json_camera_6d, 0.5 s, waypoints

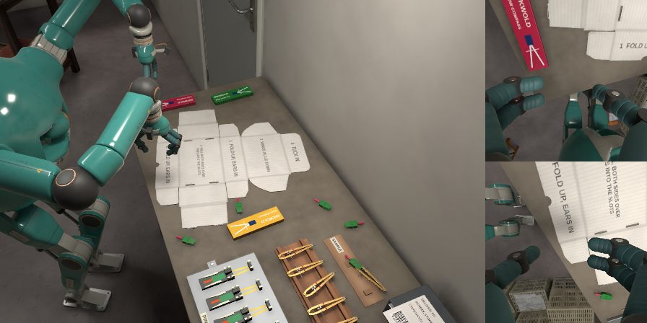R -247 -33 1214, -1 61 79, 100 6 -4, 56, tips 0 -41 140, 12 32 133, -12 32 133. L -313 -269 1414, 3 76 65, 8 64 -76, 56, tips 0 41 140, 12 -33 133, -12 -33 133. Base. Camera 986, -1 -69 -72
{"right": {"position": [-0.247, -0.033, 1.214], "rotation": [0.073, -0.790, 0.608, 0.997, 0.064, -0.036], "gripper": 0.056, "thumb": [0.000, -0.041, 0.140], "index": [0.012, 0.032, 0.133], "middle": [-0.012, 0.032, 0.133]}, "left": {"position": [-0.313, -0.269, 1.414], "rotation": [0.997, -0.071, 0.043, 0.079, 0.643, -0.762], "gripper": 0.056, "thumb": [0.000, 0.041, 0.140], "index": [0.012, -0.033, 0.133], "middle": [-0.012, -0.033, 0.133]}, "base": [0.000, 0.000, 0.000]}

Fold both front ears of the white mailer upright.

{"right": {"position": [-0.236, 0.005, 1.200], "rotation": [0.648, -0.619, 0.443, 0.761, 0.538, -0.362], "gripper": 0.047, "thumb": [0.000, -0.032, 0.132], "index": [0.012, 0.030, 0.130], "middle": [-0.012, 0.030, 0.130]}, "left": {"position": [-0.279, -0.208, 1.404], "rotation": [0.994, -0.091, 0.059, 0.102, 0.597, -0.796], "gripper": 0.047, "thumb": [0.000, 0.032, 0.132], "index": [0.012, -0.029, 0.130], "middle": [-0.012, -0.029, 0.130]}, "base": [0.000, 0.000, 0.000]}
